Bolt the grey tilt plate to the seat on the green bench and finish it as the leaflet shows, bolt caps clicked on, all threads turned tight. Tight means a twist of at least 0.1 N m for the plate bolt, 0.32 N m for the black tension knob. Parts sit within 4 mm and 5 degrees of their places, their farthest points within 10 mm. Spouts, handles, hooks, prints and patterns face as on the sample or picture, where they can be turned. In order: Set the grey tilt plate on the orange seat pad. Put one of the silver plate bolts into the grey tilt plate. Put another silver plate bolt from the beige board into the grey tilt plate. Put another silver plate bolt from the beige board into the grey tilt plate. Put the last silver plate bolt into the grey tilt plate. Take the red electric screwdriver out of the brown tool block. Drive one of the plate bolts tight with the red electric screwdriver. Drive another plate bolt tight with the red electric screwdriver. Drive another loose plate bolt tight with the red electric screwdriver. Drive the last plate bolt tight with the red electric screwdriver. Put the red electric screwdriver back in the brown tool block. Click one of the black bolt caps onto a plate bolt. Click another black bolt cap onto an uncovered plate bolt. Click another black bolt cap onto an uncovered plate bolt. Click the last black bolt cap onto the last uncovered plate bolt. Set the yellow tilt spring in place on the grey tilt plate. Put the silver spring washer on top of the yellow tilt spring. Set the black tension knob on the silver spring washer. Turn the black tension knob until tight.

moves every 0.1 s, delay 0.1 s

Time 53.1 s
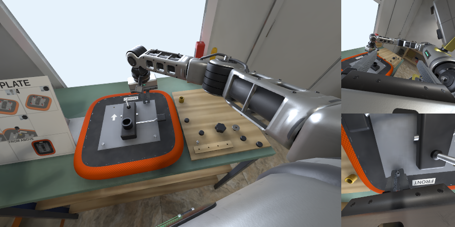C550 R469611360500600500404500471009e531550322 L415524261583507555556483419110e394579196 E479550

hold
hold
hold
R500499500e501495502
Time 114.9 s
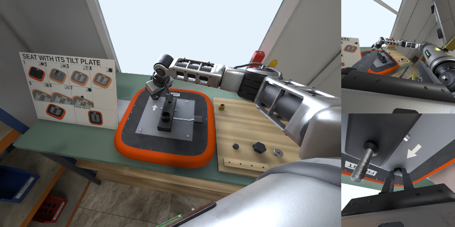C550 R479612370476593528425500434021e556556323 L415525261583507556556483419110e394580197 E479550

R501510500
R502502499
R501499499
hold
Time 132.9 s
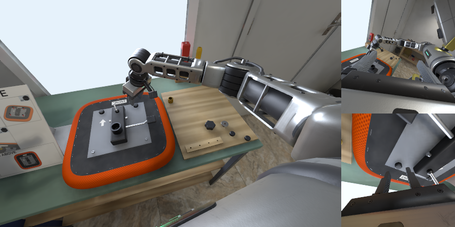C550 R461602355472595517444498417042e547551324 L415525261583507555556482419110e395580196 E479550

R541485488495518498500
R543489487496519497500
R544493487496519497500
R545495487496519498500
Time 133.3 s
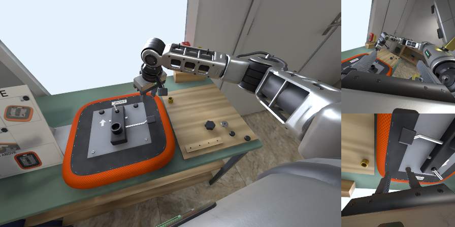C550 R476596351479596517426496433042e558550324 L415525261583507555556483419110e395580196 E479550

R546496487497519498500
R546497487497519497500
R545499487497519497500e534495489
R544500486498518498500e534493487
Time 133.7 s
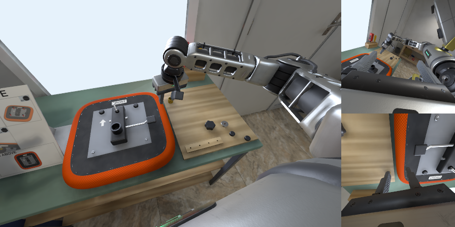C550 R499594345488598518408496460042e577549320 L415525261583507555556483419110e395580196 E479550

R545501486498518498500
R545502487499519497500
R545503487499519497500
R544504487500519498500
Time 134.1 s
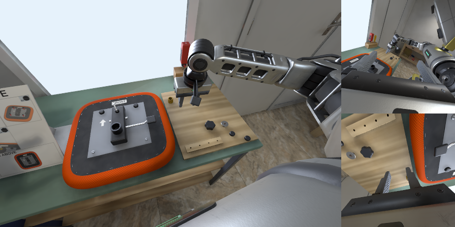C550 R516594340496598518401499484042e589547314 L415525261583507555556483419110e395580196 E479550

R544504487500519498500
R545505487500519498500
R545507487501519498500
R544508488502519498500
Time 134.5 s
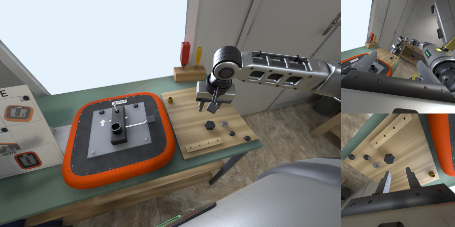C550 R536596334504598518401501513042e603542304 L415525261583507555556483419110e395580196 E479550

R543509488502519498500
R543510487502518498500
R543512487502518498500
R543514488503519498500
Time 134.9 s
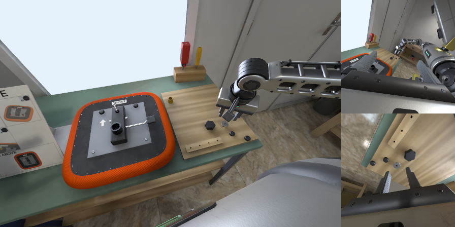C550 R558601328513597520410503544042e616532287 L415525261583507555556483419110e395580196 E479550

R541518488503519498500
R539521489503518498500
R533524491504518498500
R526526493505518498500
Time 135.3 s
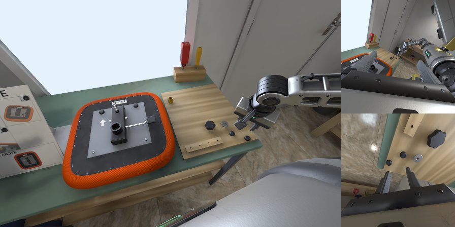C550 R573608323520596519424503565042e619526280 L415525261583507555556483419110e395580196 E479550

R516524495504515498500
R508519498503512499500
R503512499
R500506500501502500500
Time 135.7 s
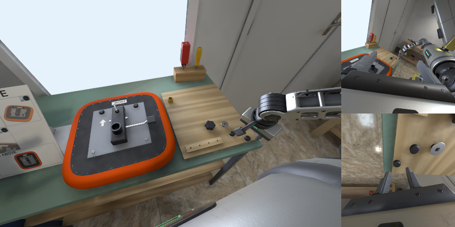C550 R582619321528594520442500582042e619527281 L415525261583507555556483419110e395580196 E479550

hold
R500500500
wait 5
R500499500
hold
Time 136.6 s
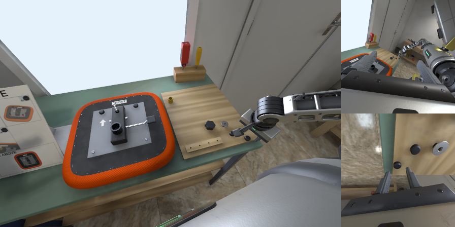C550 R582619321528594520443499582042e619527281 L415525261583507555556483419110e395580196 E479550

hold
hold
R499510500
R498519500
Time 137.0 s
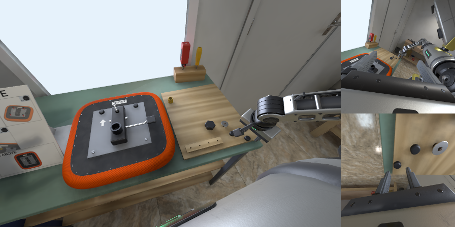C550 R582620321528594520443499582042e619527281 L415525261583507555556483419110e395580196 E479550

R499516500
R500508500
hold
hold
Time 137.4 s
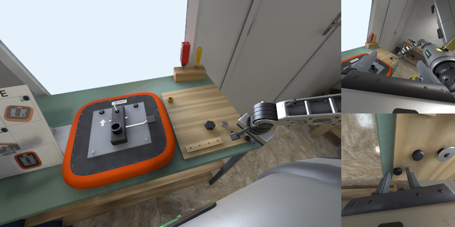C550 R581625321528594520443499582042e618531284 L415525261583507555556483419110e395580196 E479550

hold
R500500500500500500460
R500500500500500500460
R500500500500500500460
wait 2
R500500500500500500468
hold
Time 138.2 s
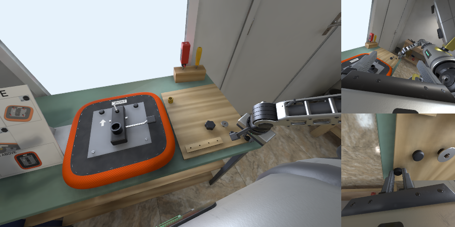C550 R581625321528594520443499582021e618531284 L415525261583507555556483419110e395580196 E479550

hold
R500497500
R500491500
R498483500499498500500
R494475500498494500500
R485469500497489501500
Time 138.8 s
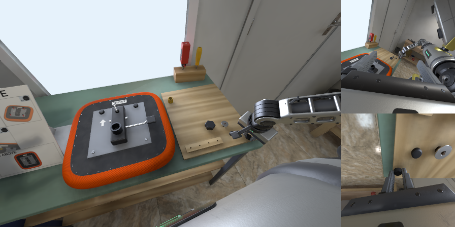C550 R581621321527594520442500581021e618529282 L415525261583507555556483419110e395580196 E479550

R472466499496485501500
R462468499496484501500
R456473500496483502500
R453478500496483502500
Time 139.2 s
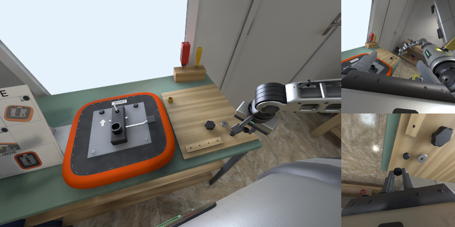C550 R570607321522596520427503568021e618528282 L415525261583507555556483419110e395580196 E479550

R452481499496483502500
R450484498497483502500e477523535
R449486498498483501500
R449487498498483501500
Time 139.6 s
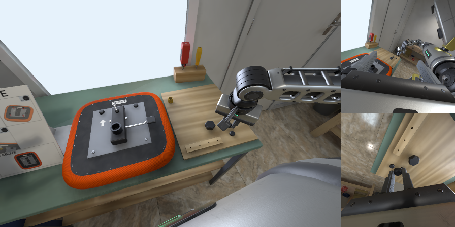C550 R549598320514597519411503546021e611538295 L415525261583507555556483419110e394580196 E479550

R449489497498483502500
R449490497498483502500
R448492497499483502500
R448493496499483502500
